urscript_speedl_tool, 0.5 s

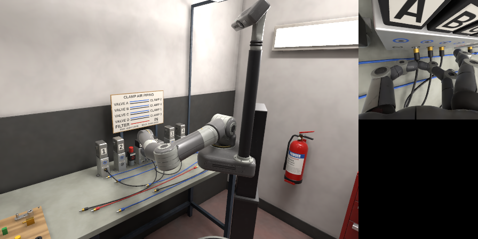R -193 668 1358, 2 81 59, 78 -39 50, 0, tips 0 -13 159, 30 94 176, 0 8 162, -30 94 176. Base. Camera 720, 1 27 96, 100 -2 0

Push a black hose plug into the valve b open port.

speedl(in_tool([0.006, -0.003, 0.003, 0.00, 0.00, 0.01]), a=5)
rq_move(255)
set_thumb([0.000, 0.010, -0.009])
set_index([0.000, 0.000, 0.000])
set_middle([0.000, -0.015, -0.018])
set_ring([0.000, 0.000, 0.000])
set_base([0.000, 0.000, 0.002])
